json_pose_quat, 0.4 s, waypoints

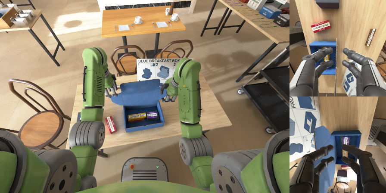R 476 -121 262, 16 18 -97, -98 -11 -18, 21, tips 18 -19 146, 18 18 146, -18 18 146, -18 -18 146. L 504 190 260, 1 -7 -100, 99 17 0, 25, tips 18 20 147, 18 -20 147, -18 -20 146, -18 20 146. Base. Head 0 57. Camera 102 0 828, 54 0 -84, 0 -100 0
{"right": {"position": [0.476, -0.121, 0.262], "rotation": [0.123, -0.746, 0.655, 0.001], "gripper": 0.021, "thumb": [0.018, -0.019, 0.146], "index": [0.018, 0.018, 0.146], "middle": [-0.018, 0.018, 0.146], "ring": [-0.018, -0.018, 0.146]}, "left": {"position": [0.504, 0.190, 0.260], "rotation": [0.026, 0.645, 0.763, -0.023], "gripper": 0.025, "thumb": [0.018, 0.020, 0.147], "index": [0.018, -0.020, 0.147], "middle": [-0.018, -0.020, 0.146], "ring": [-0.018, 0.020, 0.146]}, "base": [0.000, 0.000, 0.000], "head": [0.001, 0.994]}

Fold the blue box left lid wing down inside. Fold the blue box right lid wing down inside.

{"right": {"position": [0.546, -0.149, 0.265], "rotation": [0.032, -0.761, 0.647, 0.027], "gripper": 0.025, "thumb": [0.018, -0.021, 0.146], "index": [0.018, 0.021, 0.147], "middle": [-0.018, 0.021, 0.147], "ring": [-0.018, -0.021, 0.147]}, "left": {"position": [0.505, 0.190, 0.259], "index": [0.018, -0.021, 0.147]}, "head": [-0.001, 0.992]}
